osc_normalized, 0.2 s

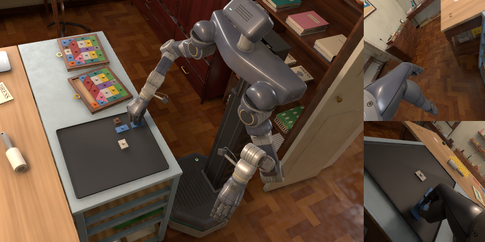R 400 -166 33, 0 0 -100, 95 31 0, 2, tips 15 33 124, 16 58 126, 6 43 71, -10 40 63, -21 39 57. L 310 420 170, 0 0 -100, -87 -50 0, 96, tips 15 12 123, 21 -106 124, 4 -106 125, -13 -107 122, -28 -104 102. Base. Camera 848 786 1296, -39 -52 -75, -88 46 14

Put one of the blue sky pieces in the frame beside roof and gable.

[0.025, -0.035, 0.097, 0.001, 0.001, -0.057, 0.99, 0.000, -0.006, 0.006, 0.000, 0.000, 0.000, 0.000, 0.001, -0.016, 0.000, 0.000, -0.010, 0.002, 0.003, -0.010, 0.000, 0.000, 0.000, 0.000, 0.000, 0.000, -1.00, 0.000, 0.000, 0.000, 0.000, 0.000, 0.000, 0.000, 0.000, 0.000, 0.000, 0.000, 0.000, 0.000, 0.000, 0.000, 0.000, 0.000, 0.000]
